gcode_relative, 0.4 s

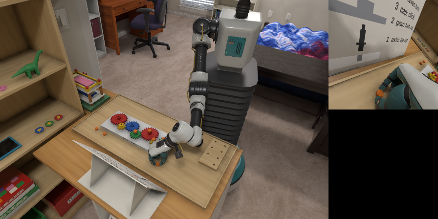R 619 -252 25, 0 0 -100, 28 -96 0, 7, tips 15 30 124, 16 61 126, 7 44 74, -10 40 66, -22 39 59. Base. Camera 1215 -57 886, -73 -20 -65, -28 96 1

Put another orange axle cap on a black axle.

G91 G1 X-4.5 Y-4.8 Z31.8 A0.0 B0.0 C0.0 S0.0
M100 (thumb) 0.5 9.2 -3.6
M100 (index) 0.6 -8.4 -4.5
M100 (middle) 0.0 0.0 -3.1
M100 (ring) 0.0 0.1 -3.0
M100 (little) 0.2 1.2 -2.7
